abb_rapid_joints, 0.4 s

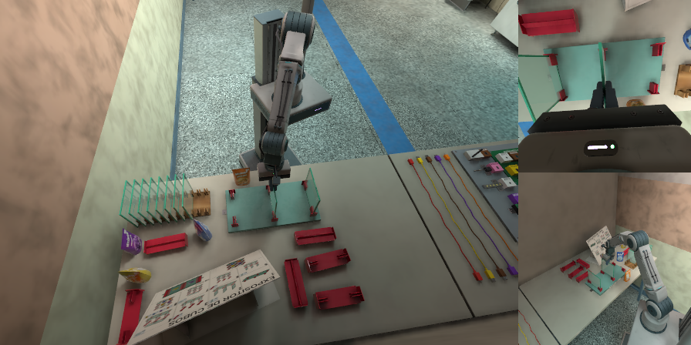R joints 33 33 -7 96 10 43 -26, 520 -341 1035, 16 -6 -99, -33 -94 1, 4. Torso joints 593. Base. Camera 874 -575 1825, -47 23 -85, 46 89 -1
MoveAbsJ [32.5,32.9,-7.0,95.6,9.9,42.6,-25.6], vmax, fine, tool0;
g_MoveTo 3.6;
Set_torso [593.5];
Set_base [0.0,0.0,0.0];

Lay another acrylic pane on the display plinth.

MoveAbsJ [32.6,33.7,-6.8,96.3,10.2,41.2,-25.8], vmax, fine, tool0;
g_MoveTo 0.0;
